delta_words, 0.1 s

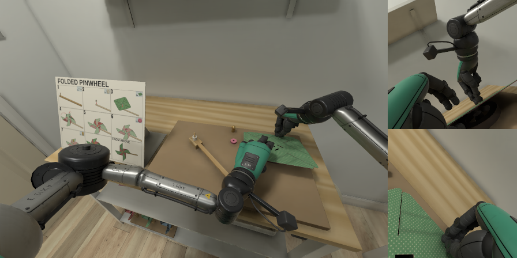R 305 402 421, -1 100 1, 2 -1 100, 0, tips 16 47 122, 24 51 126, 6 49 125, -10 43 57, -22 41 52. L 189 361 294, 50 64 59, -32 76 -56, 29, tips 15 -25 125, 23 -69 126, 6 -69 126, -10 -40 66, -22 -39 59. Base. Head 17 26. Camera 439, -5 64 77, 100 7 0

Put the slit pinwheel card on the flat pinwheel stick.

R down 2 near 1 tipaway 0t501513494i497489495m499493495r500500500l500500500 L right 0 close 13t501491500i498506499m498507499r500500500l500500500 B500500500
